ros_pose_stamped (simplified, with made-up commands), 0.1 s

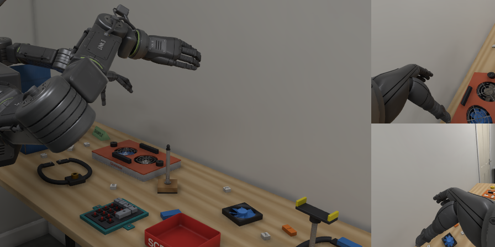R 447 -298 439, 73 47 -49, 59 -79 13, 81, tips 13 -10 103, 18 89 104, 3 90 105, -11 90 102, -24 88 86. L 530 145 230, 41 -5 -91, -87 29 -40, 81, tips 13 10 103, 18 -89 104, 3 -89 105, -11 -90 102, -24 -88 86. Base. Camera -202 -1167 629, 59 75 -31, 79 -61 3
right_pose: {position: {x: 0.4467, y: -0.2981, z: 0.4391}, orientation: {x: -0.808, y: -0.304, z: -0.494, w: 0.105}}
right_gripper: {position: 0.0806}
right_thumb: {thumb_x: 0.0125, thumb_y: -0.0103, thumb_z: 0.1033}
right_index: {index_x: 0.0178, index_y: 0.0890, index_z: 0.1043}
right_middle: {middle_x: 0.0033, middle_y: 0.0896, middle_z: 0.1053}
right_ring: {ring_x: -0.0105, ring_y: 0.0899, ring_z: 0.1022}
right_little: {little_x: -0.0237, little_y: 0.0878, little_z: 0.0858}
left_pose: {position: {x: 0.5305, y: 0.1454, z: 0.2297}, orientation: {x: -0.577, y: 0.790, z: -0.144, w: 0.152}}
left_gripper: {position: 0.0806}
left_thumb: {thumb_x: 0.0127, thumb_y: 0.0103, thumb_z: 0.1033}
left_index: {index_x: 0.0177, index_y: -0.0890, index_z: 0.1043}
left_middle: {middle_x: 0.0033, middle_y: -0.0895, middle_z: 0.1053}
left_ring: {ring_x: -0.0106, ring_y: -0.0901, ring_z: 0.1021}
left_little: {little_x: -0.0236, little_y: -0.0879, little_z: 0.0857}
base: {forward: 0.0000, left: 0.0000, turn_left: 0.000}

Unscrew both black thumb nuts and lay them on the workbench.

right_pose: {position: {x: 0.4484, y: -0.3007, z: 0.4354}, orientation: {x: -0.809, y: -0.306, z: -0.491, w: 0.102}}
left_pose: {position: {x: 0.5307, y: 0.1454, z: 0.2297}, orientation: {x: -0.577, y: 0.790, z: -0.144, w: 0.152}}
base: {forward: 0.0000, left: 0.0001, turn_left: 0.000}
